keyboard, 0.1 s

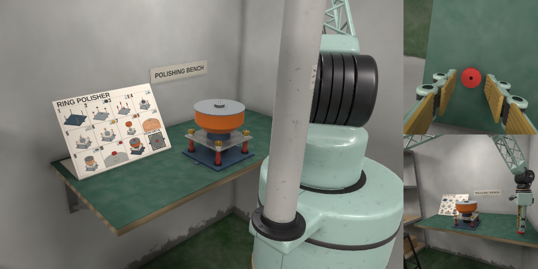R 438 569 1500, -1 100 -1, -71 0 70, 53. Base. Camera 625, 0 39 92, 100 -1 0

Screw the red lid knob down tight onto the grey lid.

-
